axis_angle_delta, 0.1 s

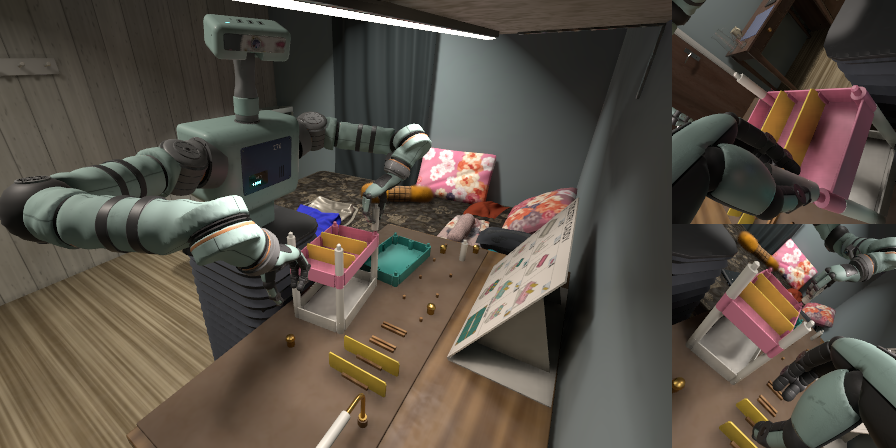R 448 -307 1034, 0 9 -100, -3 100 9, 30, tips 13 18 104, 18 61 105, 4 61 105. L 413 53 1020, 0 0 -100, 39 92 0, 10, tips 14 -27 105, 18 -50 105, 3 -51 105. Base. Camera 776 -617 1374, -53 73 -44, 82 58 -2

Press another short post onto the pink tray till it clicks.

right position: 0.0 0.0 0.0; gripper: 3.1; thumb: 0.0 0.0 0.0; index: 0.0 0.0 0.0; middle: 0.0 0.0 0.0
left position: 0.0 0.0 0.0; gripper: 0.0; thumb: 0.0 -1.2 -0.3; index: 0.0 0.6 -0.2; middle: 0.0 0.6 -0.3
base: 0.0 0.0 0.0
